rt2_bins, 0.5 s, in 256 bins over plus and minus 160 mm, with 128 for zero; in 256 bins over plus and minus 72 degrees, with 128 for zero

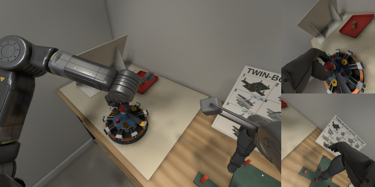R 528 -232 1073, 0 0 -100, 100 0 0, 96, tips 15 -12 123, 21 106 124, 4 106 125, -13 107 122, -28 104 102. L 478 160 985, 0 0 -100, -21 -98 0, 27, tips 15 -26 124, 24 -67 126, 7 -68 126, -10 -40 66, -22 -39 60. Base. Camera 282 -162 1398, 51 53 -68, 67 -74 -8

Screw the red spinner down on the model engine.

0 128 128 128 128 128 128 0 128 128 128 128 128 128 128 128 128 128 128 128 128 128 128 127 129 128 128 128 51 230 129 120 126 127 132 126 127 134 126 128 128 126 128 128 126 128 128 128
